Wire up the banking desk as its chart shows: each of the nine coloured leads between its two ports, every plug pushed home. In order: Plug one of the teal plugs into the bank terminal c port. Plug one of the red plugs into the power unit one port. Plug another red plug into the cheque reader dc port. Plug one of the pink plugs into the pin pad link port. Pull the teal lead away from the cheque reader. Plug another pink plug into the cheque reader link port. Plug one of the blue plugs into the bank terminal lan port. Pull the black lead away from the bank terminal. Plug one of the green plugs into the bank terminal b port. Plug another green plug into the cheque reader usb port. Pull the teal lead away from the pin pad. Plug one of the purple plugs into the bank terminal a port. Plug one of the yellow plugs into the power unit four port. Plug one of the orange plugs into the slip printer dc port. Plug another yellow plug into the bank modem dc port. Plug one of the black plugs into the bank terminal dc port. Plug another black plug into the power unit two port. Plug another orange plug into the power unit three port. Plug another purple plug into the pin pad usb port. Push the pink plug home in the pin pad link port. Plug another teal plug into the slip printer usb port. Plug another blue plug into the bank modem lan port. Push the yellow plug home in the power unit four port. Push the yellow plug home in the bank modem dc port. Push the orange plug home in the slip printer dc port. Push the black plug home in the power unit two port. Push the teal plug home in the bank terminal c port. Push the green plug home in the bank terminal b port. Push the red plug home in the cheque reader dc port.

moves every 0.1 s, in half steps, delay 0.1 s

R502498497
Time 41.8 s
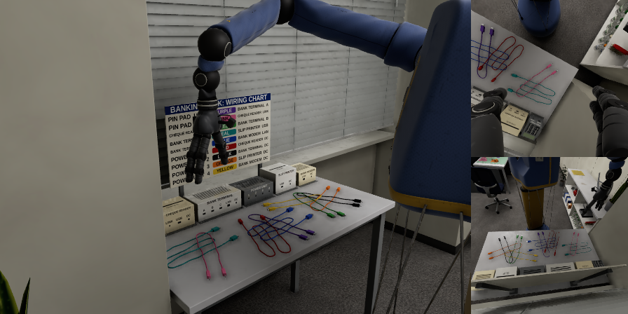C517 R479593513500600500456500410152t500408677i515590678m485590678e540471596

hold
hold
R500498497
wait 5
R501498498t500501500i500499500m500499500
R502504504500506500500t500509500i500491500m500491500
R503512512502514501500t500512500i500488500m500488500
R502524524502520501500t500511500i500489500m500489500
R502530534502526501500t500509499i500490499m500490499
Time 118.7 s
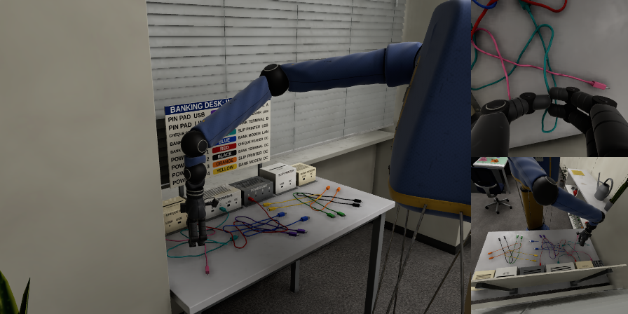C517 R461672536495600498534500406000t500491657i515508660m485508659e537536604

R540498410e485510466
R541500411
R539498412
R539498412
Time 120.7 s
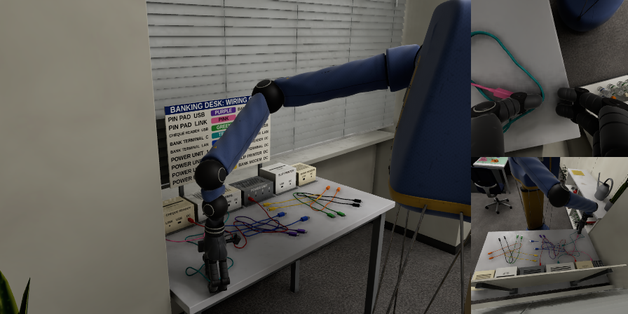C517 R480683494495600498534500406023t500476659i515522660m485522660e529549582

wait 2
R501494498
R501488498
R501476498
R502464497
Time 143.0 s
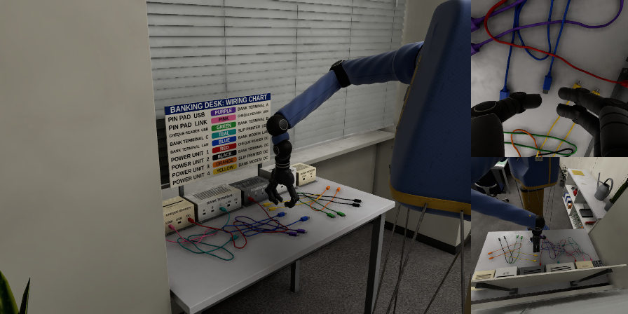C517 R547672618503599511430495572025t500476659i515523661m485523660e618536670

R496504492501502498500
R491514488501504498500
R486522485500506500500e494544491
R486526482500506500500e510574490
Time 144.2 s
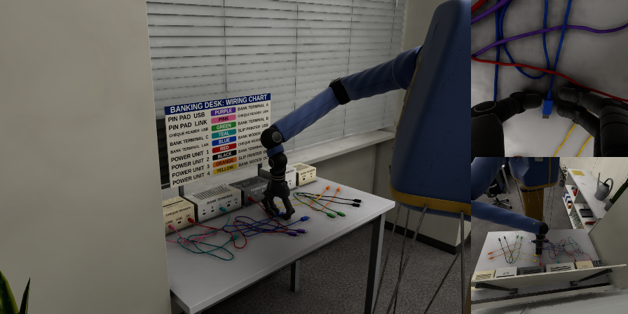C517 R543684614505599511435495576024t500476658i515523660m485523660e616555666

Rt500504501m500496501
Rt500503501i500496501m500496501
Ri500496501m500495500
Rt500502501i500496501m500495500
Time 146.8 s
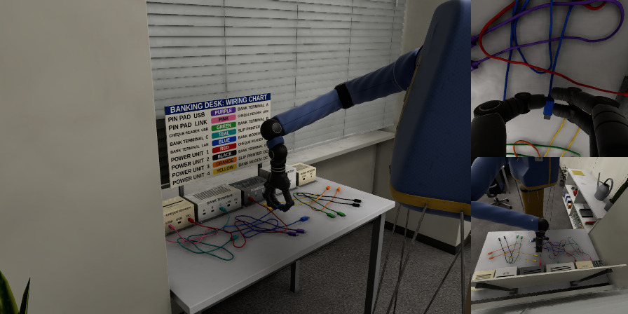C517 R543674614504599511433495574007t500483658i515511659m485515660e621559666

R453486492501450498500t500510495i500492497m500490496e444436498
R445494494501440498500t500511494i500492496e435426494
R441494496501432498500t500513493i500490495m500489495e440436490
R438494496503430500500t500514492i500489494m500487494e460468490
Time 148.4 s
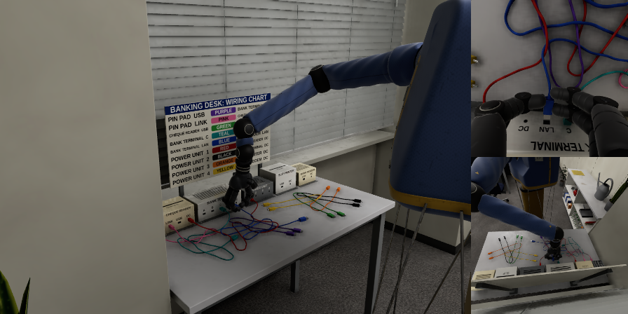C517 R498676616488599508426496433007t500483659i515510660m485515660e592541658

R491506508t500511494i500492496m500490495
R499502502
Rt500513493i500491495m500489494
Rt500514492i500489494m500487494
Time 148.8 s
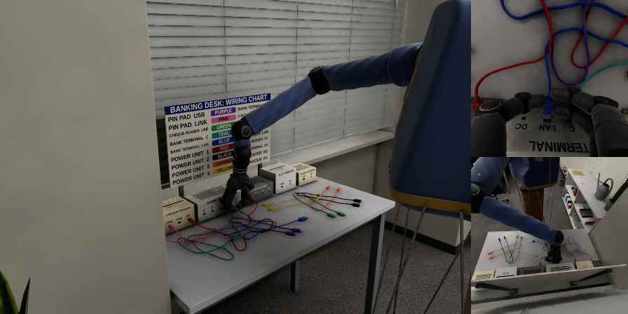C517 R495678619487599508427496432007t500483659i515510660m485515660e591542658

Rt500511494i500492496m500490495
Rt500512494i500491496m500489495
Rt500514492i500490494m500488494
Rt500515491i500489493m500487493
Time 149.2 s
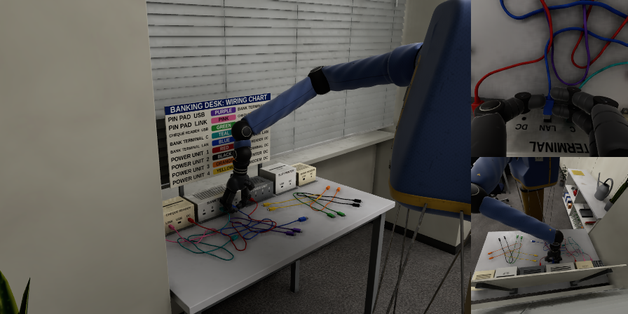C517 R495678619487599508427496432007t500483659i515510660m485515660e592542658

Rt500516491i500488493m500486493
R498498499
R494498501500500497500
R493498502499500494500
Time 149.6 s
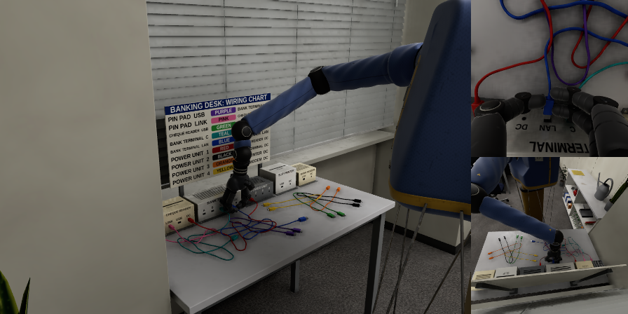C517 R495678619487599508427496432007t500483659i515510660m485515660e592542658

R492498504
R491500506
R492500507
R495500506
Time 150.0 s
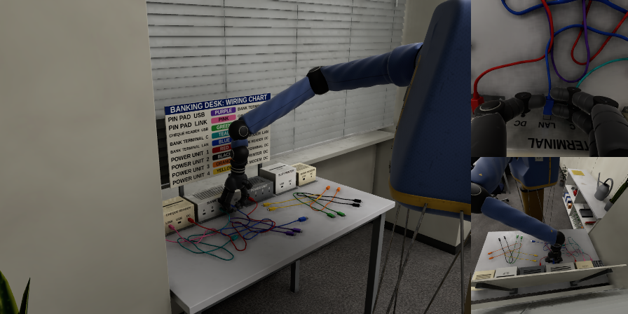C517 R494678620489599507427497432007t500483659i515510660m485514660e590542657

R496500505
hold
hold
R494500505
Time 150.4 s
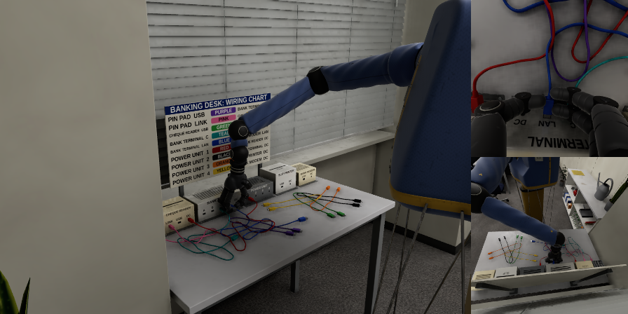C517 R494678621489599507427497432007t500483659i515510660m485514660e590542657

R491500508503502500500
R490500510504502498500e486498492
R488500513504502498500e478494489
R486500515504502498500e484498491
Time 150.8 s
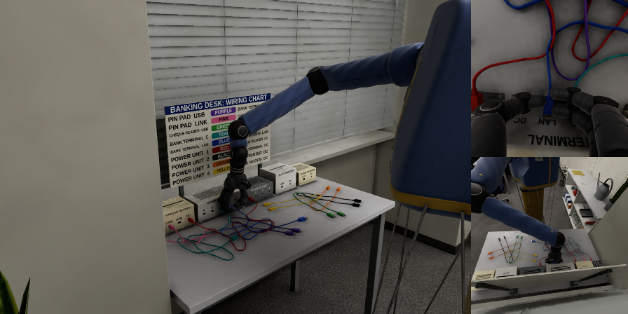C517 R493678622489599508427497432007t500483659i515510660m485514660e589542656

R486500515504502498500
hold
R490502510
hold
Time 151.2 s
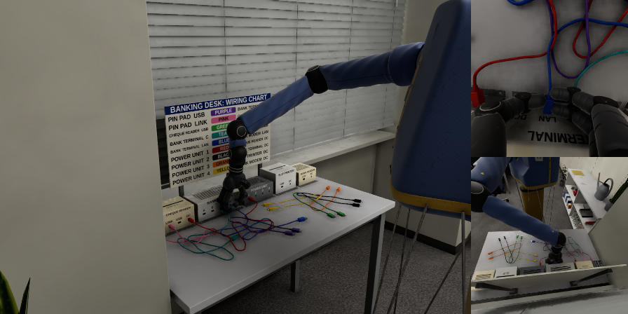C517 R492678623489599510427498432006t500483659i515510659m485514660e588541656

hold
R492500507t500514492i500491495m500489494
R495498504t500506496i500499498m500496497
R497498500t500497499i500509500m500505499
R498498499t500493501i500512501m500508500
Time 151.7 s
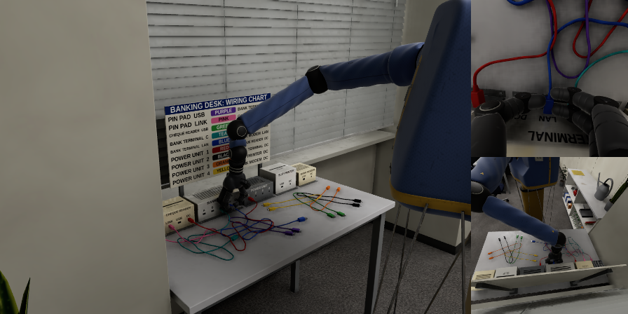C517 R492678623489599510426499432008t500483659i515511659m485515660e588541656

R500496497t500493501i500512502m500508501
Rt500495500i500507501m500508501
R502488494t500499499i500502500m500508502
R504478491
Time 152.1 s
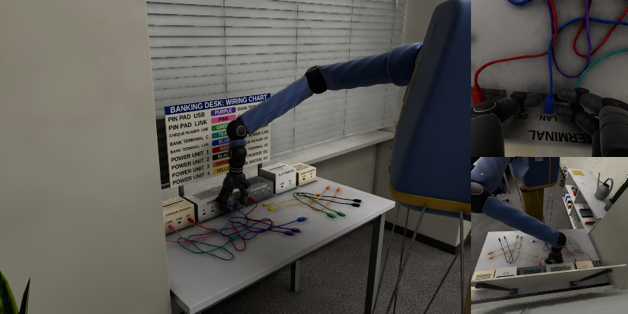C517 R492678623490599510426499433023t500476659i515523660m485520659e588541656

R512468487m500504502
R524464485t500499500i500501500m500500501
R539464502500506500500m500498499
R555466524500510500500m500498499
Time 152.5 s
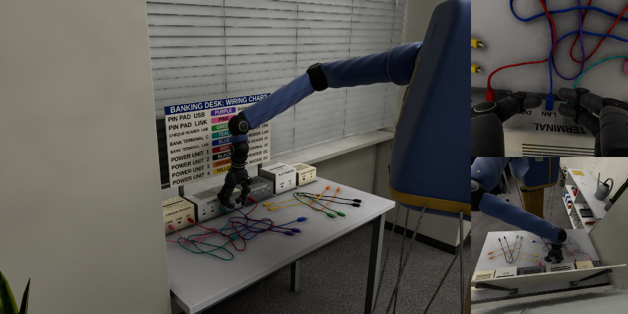C517 R496672621490599510426499433025t500476658i515523660m485525661e590538658

R574464545498514499500e567476537
R587464560498518499500m500499500e582474541
R599470569500520497500e598480543
R607478575500522497500e609486541
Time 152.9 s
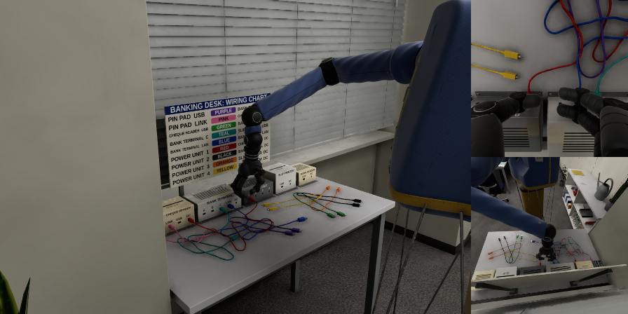C517 R512665632491599511418499442025t500475658i515523660m485524660e604533666

R608486576497524498500e612488537
R608494576497524498500
R608502576500522497500
R606510575500522497500
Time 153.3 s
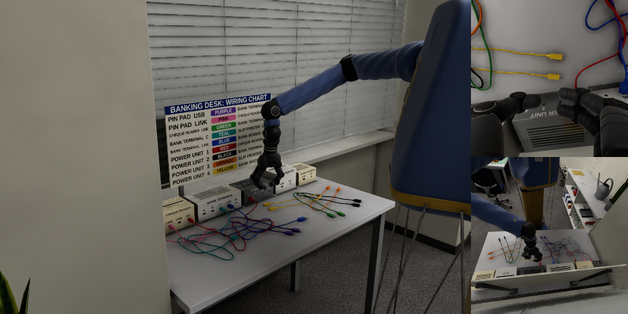C517 R535663649494599511410499457025t500475658i515523660m485523660e629530674

R596514569498520499500e598500513
R586520562498518499500e581496508
R572522551498514499500
R560522543501512498500
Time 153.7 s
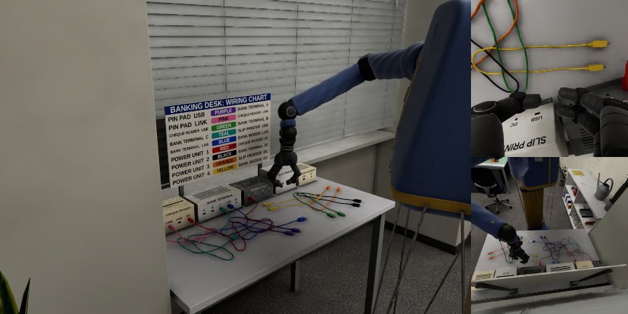C517 R555667664496599510404499470025t500475658i515523660m485523660e650530677

R549520534501510498500
R538514526500508500500
R525508516500506500500
R517504508500504500500
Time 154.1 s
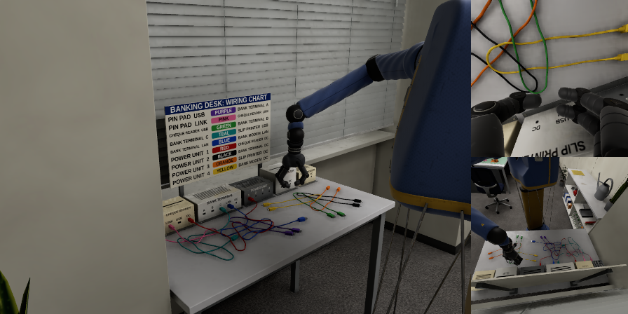C517 R565671671497599510403500477025t500475658i515523660m485523660e660531677

R509500502
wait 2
R500498497
hold
R501500496
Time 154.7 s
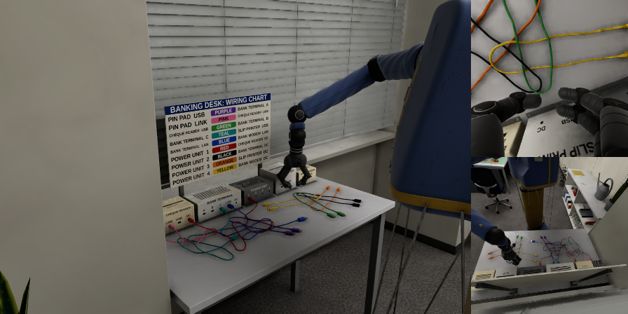C517 R566672672498599510402500478025t500475658i515523660m485523660e662531677

R502506494498502499500t500502499i500498499m500498499
R501516488496502499500t500503500i500497500m500497500
R502526484496502499500t500501500i500499500m500499500
R503532482496504499500t500502500i500498500m500498500
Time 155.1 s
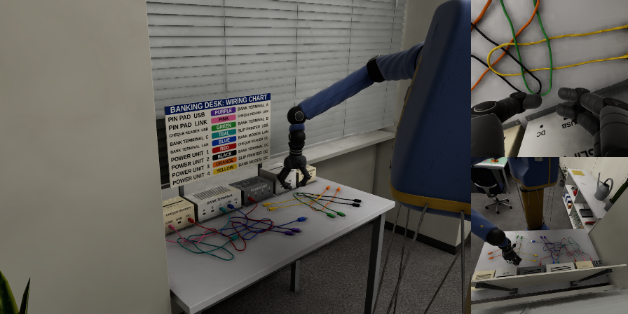C517 R566674671498600509402500479023t500477658i515522660m485522659e660532677

R504532485496502499500t500499500i500500501m500500501
R502528491496500499500t500501500i500498500m500499500e486508499
R501522496t500502500i500498500m500498500
R500516497t500501500i500499499m500499499
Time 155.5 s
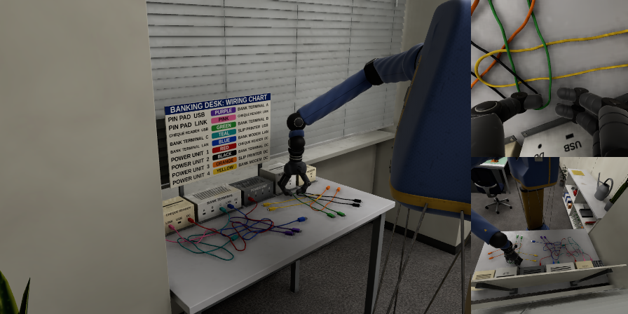C517 R567682668499600505402500480021t500477658i515521660m485521660e658535677

R502510497t500502501i500499500m500499500
R502504497t500501500i500499500m500499500
Rt500502501i500497500m500497500
R500504497t500503501i500495500m500495500
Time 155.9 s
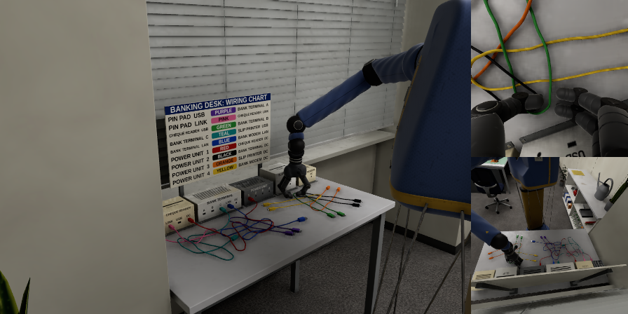C517 R567684668500600505402501480017t500479657i515520660m485520660e656536676

Rt500498501
Ri500496500m500496500
Ri500496500m500495500
Ri500496501
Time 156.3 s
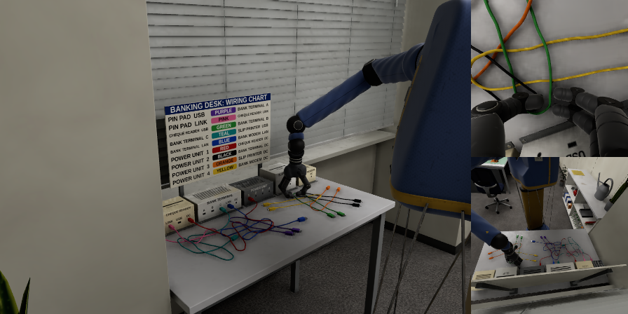C517 R567684668500600505402501480013t500479657i515515660m485515660e656536676

Ri500496501m500495501
Ri500496501m500495501
Ri500495500m500495500
Ri500495500m500494499
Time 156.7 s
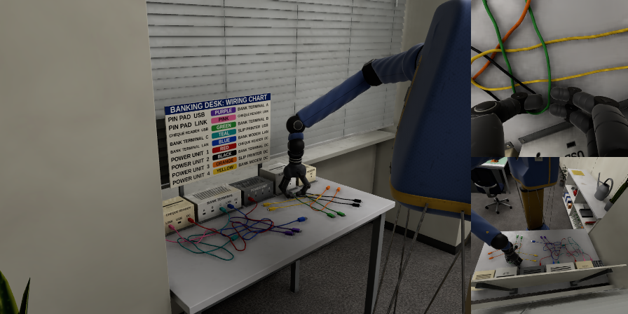C517 R567684668500600505402501480009t500478657i515510660m485510661e656536676

Ri500495500m500494499
Ri500496501m500496500
Rt500502501i500500501m500500499
Rt500505500i500499499m500499499
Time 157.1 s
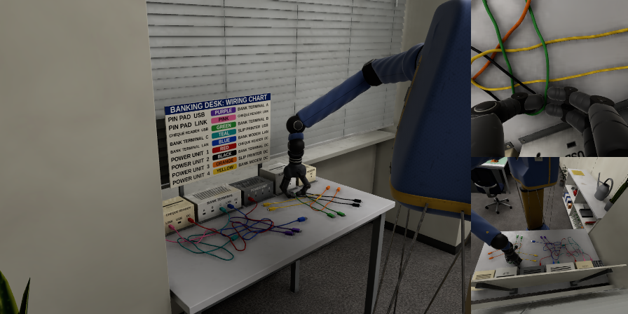C517 R567684668500600505402501480002t500479657i515504660m485503660e656536676

Rt500507499i500498498m500497498
hold
Rt500505500i500497499
hold
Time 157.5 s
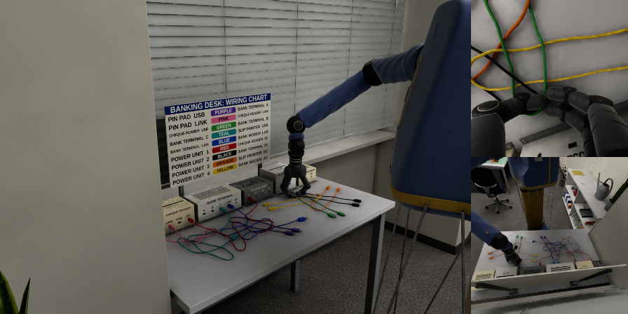C517 R567684668500600505402501480000t500483656i515504659m485502659e656536676

Rt500504500m500498499
Rm500497499
Ri500498499
Rt500504499
hold
R499498494i500497499
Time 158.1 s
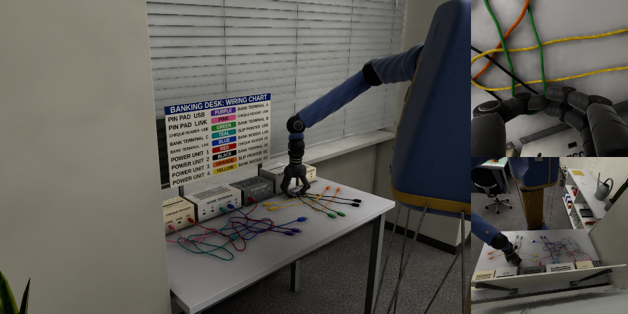C517 R567684668500600505402501480000t500483657i515503659m485501659e656536676

R500490493
R503474490t500504499
R509452482t500504499
R514436475t500504499
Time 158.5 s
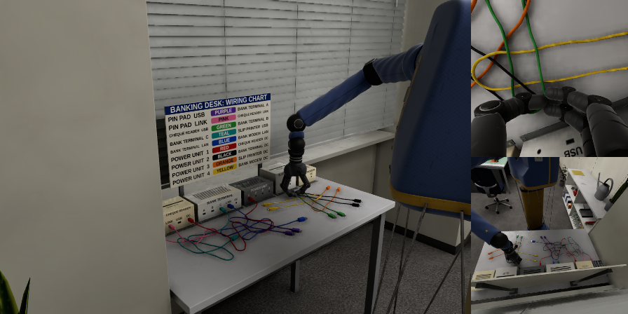C517 R567681667499600505402500480000t500484657i515502659m485501659e657535677

R514428471i500497499
R517426468t500504499
R516428465500500500500e529472502
R515428466499500502500
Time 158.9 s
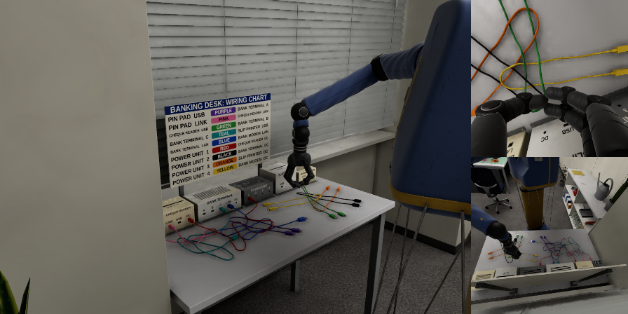C517 R570666661498600505402500480000t500485658i515502660m485502659e665530677

R515428466498500503500t500504498
R518428466499500504500
R518428466498500506500
R521430466497500508500
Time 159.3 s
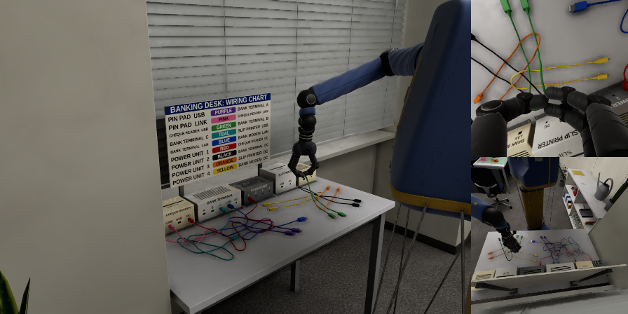C517 R574651654495600505402496480000t500486658i515502660m485502660e674525677

R518428466497500508500
R520428467497500508500
R517426470497500510500
R518426476497500510500
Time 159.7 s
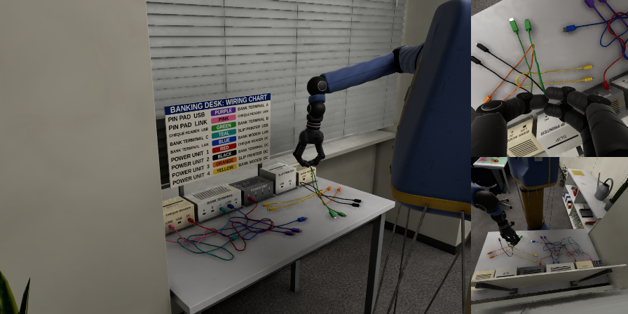C517 R578636648488599503403489481000t500486658i515502660m485502660e686522675

R516424485496500512500
R516428499496500512500
R524438521496500512500
R534452538497500510500
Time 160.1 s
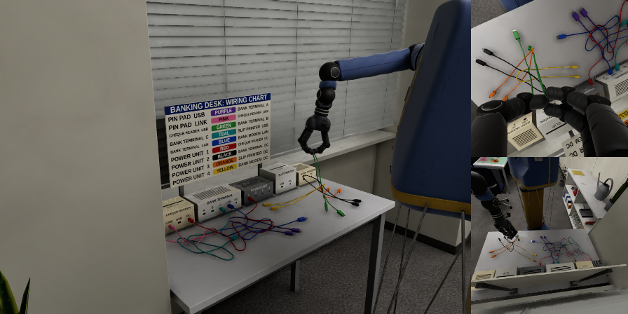C517 R581621646479598501404480481000t500486658i515502660m485502659e700519671

R540466550498500509500
R540476553
R536484545499500502500
R528488533
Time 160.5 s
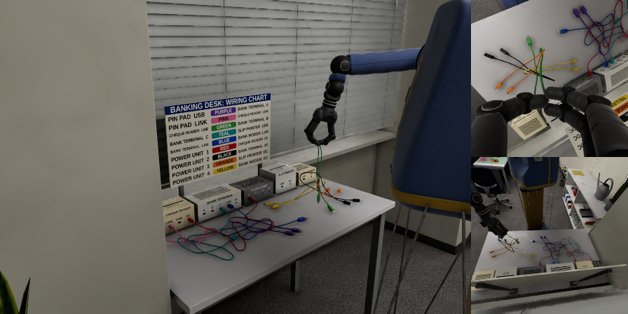C517 R589614657474597500405474481000t500486658i515502660m485502659e717519665

R519492522502500501500e529506484
R510492513502500501500e520506487
R506494505e510504493
Re505500496
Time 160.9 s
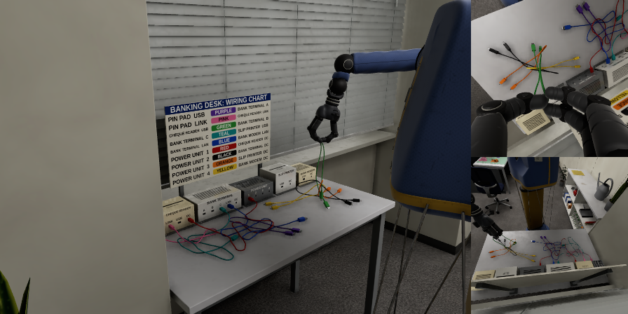C517 R593613662473596500405473481000t500486658i515502660m485502659e723520662

hold
hold
hold
hold
